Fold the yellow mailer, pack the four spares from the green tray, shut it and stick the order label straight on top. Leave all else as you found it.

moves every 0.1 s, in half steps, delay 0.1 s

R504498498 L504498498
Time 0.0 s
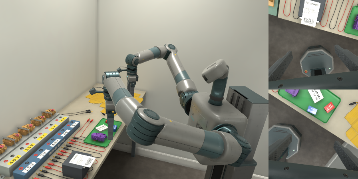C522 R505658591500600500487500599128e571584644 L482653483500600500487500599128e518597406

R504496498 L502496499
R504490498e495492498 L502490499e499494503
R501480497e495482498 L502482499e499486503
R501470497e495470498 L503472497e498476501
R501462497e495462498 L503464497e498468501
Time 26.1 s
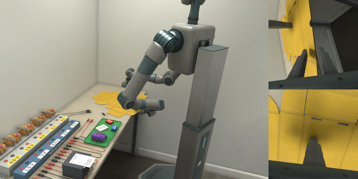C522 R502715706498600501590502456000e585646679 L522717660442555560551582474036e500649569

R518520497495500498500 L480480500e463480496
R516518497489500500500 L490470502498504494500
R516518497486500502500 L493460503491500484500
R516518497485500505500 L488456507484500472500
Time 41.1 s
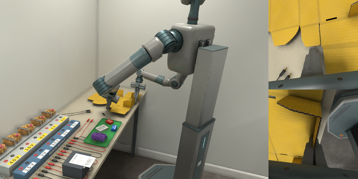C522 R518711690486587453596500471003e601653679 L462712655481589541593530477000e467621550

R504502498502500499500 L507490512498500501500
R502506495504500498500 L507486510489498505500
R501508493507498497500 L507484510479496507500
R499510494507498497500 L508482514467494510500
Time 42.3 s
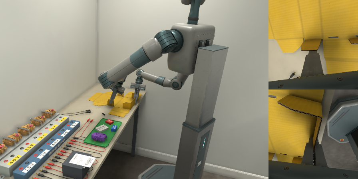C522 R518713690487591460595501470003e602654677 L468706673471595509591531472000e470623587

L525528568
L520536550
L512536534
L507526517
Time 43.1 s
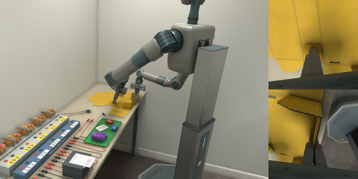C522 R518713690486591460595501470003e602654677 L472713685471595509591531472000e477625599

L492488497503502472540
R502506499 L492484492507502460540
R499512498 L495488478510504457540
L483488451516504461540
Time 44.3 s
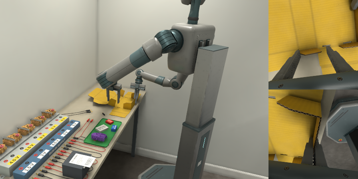C522 R518713690488591459596500473003e602653678 L474702671502599514596502471079e466620579

L573482482485502500500
L575494481483502501500
L575506481483500501500
L566516482485500500500
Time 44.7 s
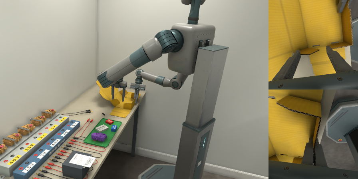C522 R518713690488591459596500473003e602653678 L485697669500600507596503471078e468621582

L556522484487500499500e516514528
L536520489
hold
hold
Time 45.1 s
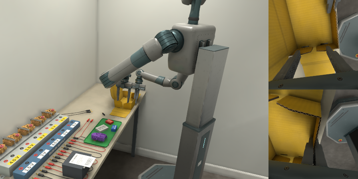C522 R518713690488591459596501473003e602653678 L493699667498600501596502471077e469623586

hold
R497506499500502500523
R498496501502502499528
R500466504513498505500
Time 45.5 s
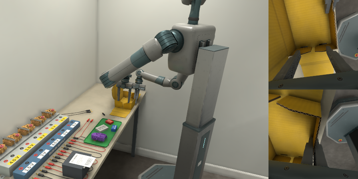C522 R518714690488591459596500472030e601654678 L493699667499600501596501471078e469623586

R503434512527492512503
R505418515536486517500
R502418519538482518503
R499438527533476516500
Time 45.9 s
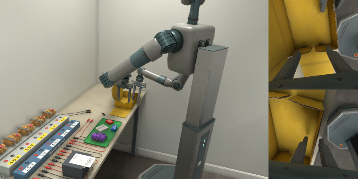C522 R518704692483595473597511478037e607655677 L493699667499600501596501471078e469623586

R494458531529468511500
R492476536524462509500
R490484537523458508505e502482556
R490488537520458506500e505480557
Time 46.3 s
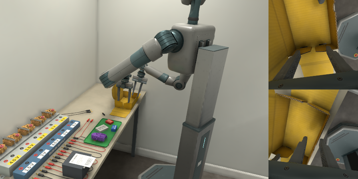C522 R517697697480597486598520499042e609654683 L493699667499600501596501471078e469623586

R488488538520458506500
R490490537520458506500
R489492535519458505503
R489494535519458503500
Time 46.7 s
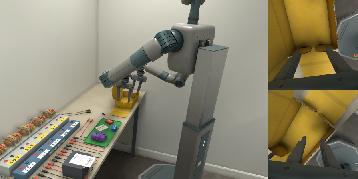C522 R515695703479597493594522526045e610650692 L493699667499600501596501471078e469623586

R488496533516456502500
R488498532514456498500
R487500530514456496500
R489500529513456494500
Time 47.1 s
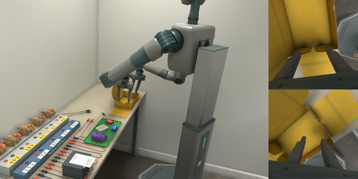C522 R513695709480598497584519552045e608646700 L493699667499600501596501471078e469623586

R489502529512456493503
R489500529512454493500
R488502527512454493500
R488504527512456493500
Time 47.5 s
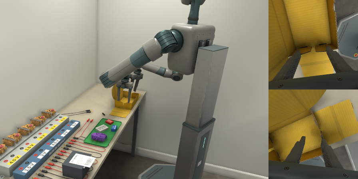C522 R510695714485599499567511573048e604641706 L493699667499600501596501471078e469623586

R490508526509456492500
R492516523508456488500
R495528519504458485496
R498552512501462482500
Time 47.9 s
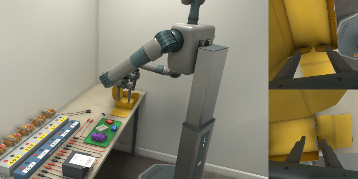C522 R509697719490600502546503589048e599637711 L493699667499600501596501471078e469623586

R501574508498468481497
R504584505498478486500
R503576503
R503552503
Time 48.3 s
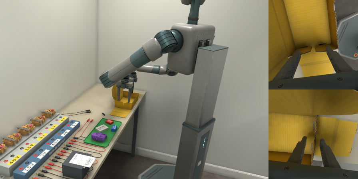C522 R508709720500600500529500596040e592635709 L493699667499600501596501471078e469623586

R502526499
hold
R502500499501500502460
hold
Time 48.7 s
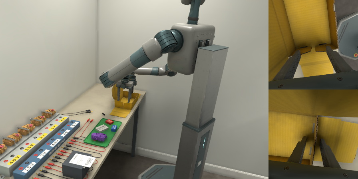C522 R509714720500600500529500596040e592635708 L493699667499600501596501471078e469623586

hold
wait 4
R500502500
R500506500
R500512500
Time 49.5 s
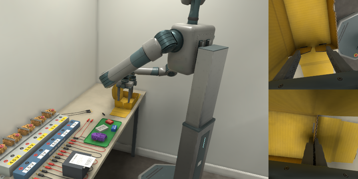C522 R509715720500600500529500596002e592635708 L493699667499600501596501471078e469622586

R500518500
R500520500
hold
hold
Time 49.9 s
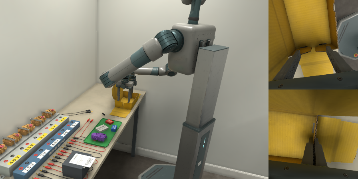C522 R509715721500600500529500596002e592635708 L493699667499600501596501471077e469622586

hold
L497486488497490499496
L495468478499478498489
L490464467500466500500
L488476462500460500494
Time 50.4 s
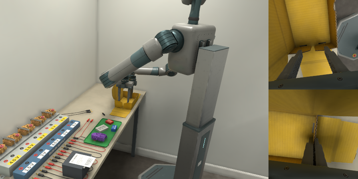C522 R509715721500600500529500596002e592635708 L493696665500600500597500478066e468622583

L486490458498456501500
L486496458500454500493
L488496457500454500500
L486496458500454500493
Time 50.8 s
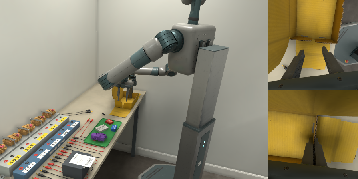C522 R509715721500600500529500596002e592635708 L491694657499600500600501504053e468624575

L488496457499454498500
L486498458500454500494
L488498457498454501500
L486498458498454501493
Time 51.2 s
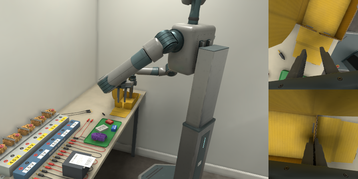C522 R509715721500600500529500596002e592635708 L489694650500600501595500531040e469625567

L488500457500456500500
L486502458500456500493
L489508459500456500500
L490512461500454500493
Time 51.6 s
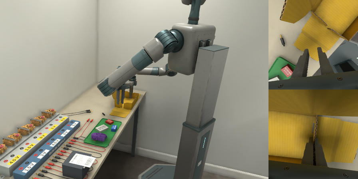C522 R509715721500600500529500596002e592635708 L487694643500600500584500555026e470626559

L489518464500454500500
L491522465500454500494
L489524465500454500500
L489526465500454500487e514508466
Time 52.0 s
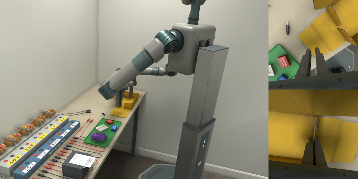C522 R509715721500600500529500596002e592635708 L485697636500600500566500576013e473628552

R501520497498502501500 L489526465500454500500
R499520498494502502500 L490528467500456500500
R501520497493500503500 L491538469500456500500
R501520497490500502500 L494552470498458501500
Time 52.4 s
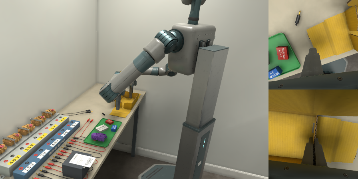C522 R509715721500600499529501596002e592635708 L483701630500600500543500590000e476630545

L495566483498470501500
L499568494500484500500
L500550500
R501520497498500501500
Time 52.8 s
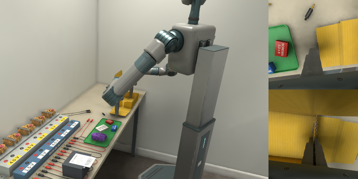C522 R509715721499600496529504596002e592635709 L482712627500600500527500596000e481634544

hold
hold
L501500502
hold
L502500506
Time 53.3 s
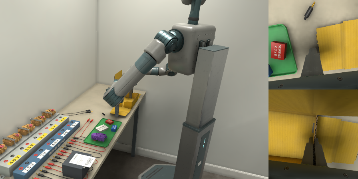C522 R509715721499600496529504596002e592635709 L482714627500600500527500596000e481634544

L504498514
L505492517
R501520497500500500500 L505484517
R501520497502500499500 L504476514
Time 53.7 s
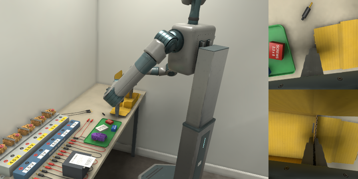C522 R509715721499600496529504596002e592635709 L483713629500600500527500596000e481634546

R501520497504500498500 L505472515
R500520496506500498500 L507468521
L507464527
R501520497502500499500 L510462533
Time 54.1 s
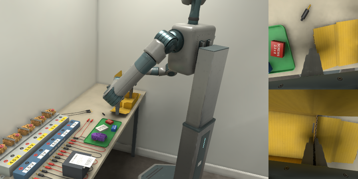C522 R509715721500600500529500596003e592635708 L483708631499600499527501596000e480634548

R501520497500500500500 L512464538
L514476546
L515496550
L515516550
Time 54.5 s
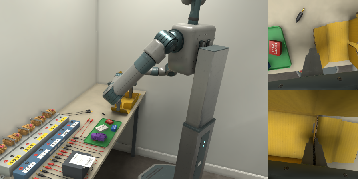C522 R508715720500600500529500596003e591635708 L485704637499600499527501596000e480635553

L517534549e514516546
L513536540
L510534528
L507516517502494506500
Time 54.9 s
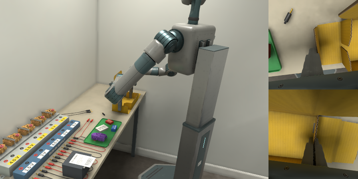C522 R508715721500600500529500596002e592635708 L487709644500600500527500596000e482637560

L508494508506482513500
L511478504507472521500
L514466511511466526500
R504518498 L517460519515464529500
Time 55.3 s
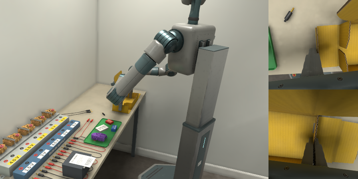C522 R508715721500600500529500596003e592635708 L488707645490599502514499599000e485640560

L519460524516462528500
L518462527518464527500
L520466531518464527500
L521470532520464526500
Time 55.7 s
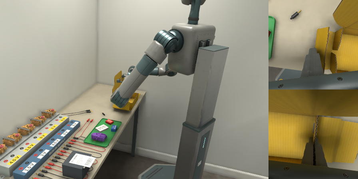C522 R508715721500600500528500596003e591635708 L491700649472596508494490599000e492645562

L522474536522464525500e546528530
L524480535524466525513
L527486536524468525500
L527494538522472521514
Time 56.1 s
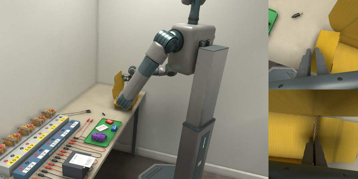C522 R508715721500600500529500596003e591635708 L494697655456589512476475594013e500649567

L532500545518478516500
L534510548513484510530
L539520549e540512546
L529520537e525506537
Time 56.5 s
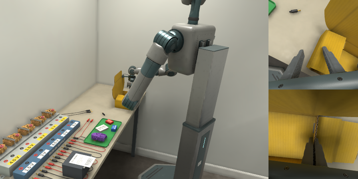C522 R508715721500600500529500596003e591635708 L499698663447584514468465588057e509653573

L521514524
L510508509
hold
hold
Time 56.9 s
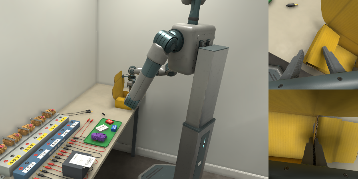C522 R508715721500600500529500596003e591635708 L502699666447584514468465588057e511654576

L500506504490514502497
L498510510483526505500
L496512511475536507495
L492512508474538505492
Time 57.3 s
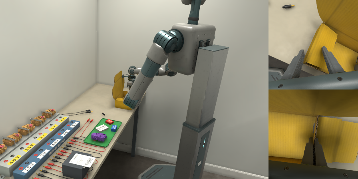C522 R508715721500600500529500596003e591635708 L501700667447584514480471594050e508652578

L492510506474538505500
L488510503475540507495e459478516
L488508503475540507500e457478516
L488508503475540507497e459476516
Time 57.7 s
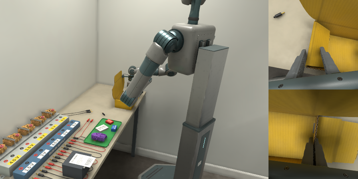C522 R508715721500600500529500596003e591635708 L500702668447584514503486599041e502649581

L488508503475538507500
L489506500475538507500
L490504498475538507497
L489502496475538507500
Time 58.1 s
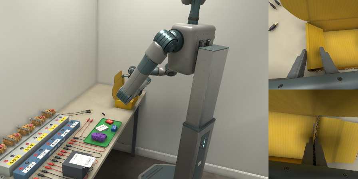C522 R508715721500600500529500596003e591635708 L498703668447584514526501597036e497646583

L489502496476538506500
L487500495476538506500
L489498496475538507500e463474514
L489496496473538507505
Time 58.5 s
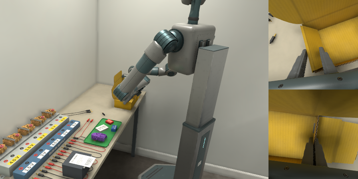C522 R508715721500600500529500596002e591635708 L496703668447584514547515587037e491642584

L490494498472538506500
L490494498472538506504
L489494496470536506500
L488494497470536506505
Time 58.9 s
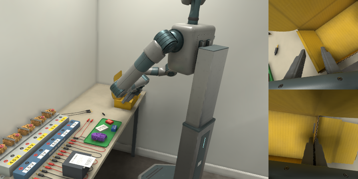C522 R508715721500600500529500596002e591635708 L495702668447584512564530571046e486638588

L488494498470536506500
L487494499470536506506
L485494500470534506500e477468532
L486494502470534506506
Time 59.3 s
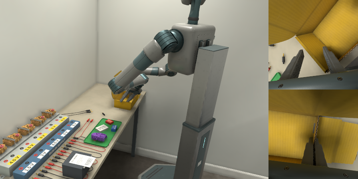C522 R508715721500600500529500596002e591635708 L493701668446584509576543549058e482633592

L484494503468534507500
L482496503467534505504
L478500505466532506500
L478502505467530505503
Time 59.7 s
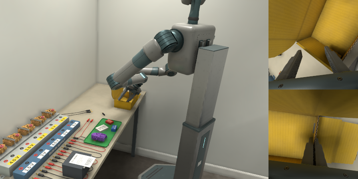C522 R508715721500600500529500596002e591635708 L490700669445583505582552525069e479628597

L485508500474524505500
L492512492479520502503
L498518486484518503500
L498522481486518502503
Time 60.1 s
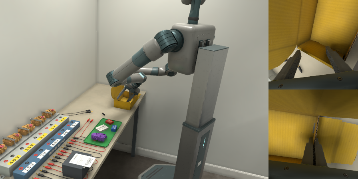C522 R508715721500600500529500596002e591635708 L489701670444583502583556507075e478626601

L499528478486518502500
L499526483486514502503
L501526487489510500500
L504526489492506501503
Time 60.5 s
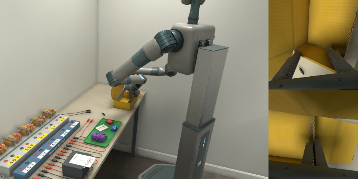C522 R508715720500600500529500596003e591635708 L489704669444583502583556497081e478626601

L504534489
L506538489e511510506
L506538489
hold
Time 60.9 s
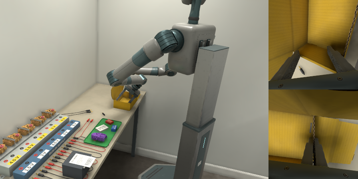C522 R508715720500600500529500596003e591635708 L489704669443582502582557497084e479625602

hold
R502508490
R497504482
R496508480500498500500 L506538489
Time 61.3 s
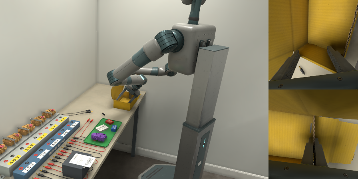C522 R508715719500600500529500596003e591635707 L489704669443582502582557497084e479626603

R499516487 L503536488497504497491
R501526493 L500524489494510496500
R503532497 L495512489491518495500
R503534497 L494508487486522493500
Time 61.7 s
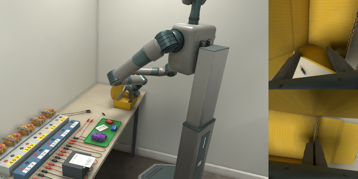C522 R507715718499600500529500596003e590636707 L488704669441581503580559495080e479625603

L495506483483522492500
L497510482482520495500
L496512480483518496500
L498514481
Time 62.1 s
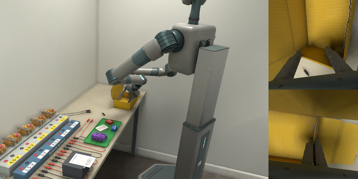C522 R507715718499600500529500596003e590636706 L488703669442582505580558484076e476623602

hold
L497514484492504497503
L497512484492502497500
hold
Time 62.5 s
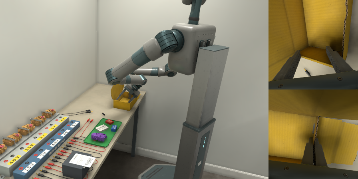C522 R507715718499600500529500596003e590636706 L488704669443582506580557481078e476623602

hold
hold
hold
L496508480498492496500
L493504479503486497503
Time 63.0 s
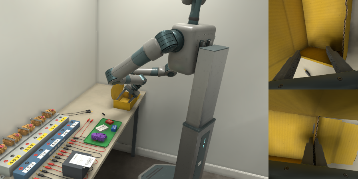C522 R507715718499600500529500596003e590636706 L488704669443582505580557481078e476623602

L495510478506484498500
L496520480502488499505
L499532483497492499500
L501542482
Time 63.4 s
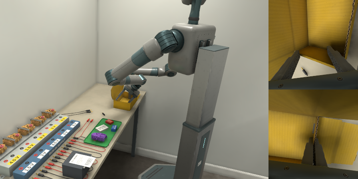C522 R507715718499600500528500596003e590636706 L488704668443582505582557490084e476624600

L500540485
hold
L501538482497498497500
hold
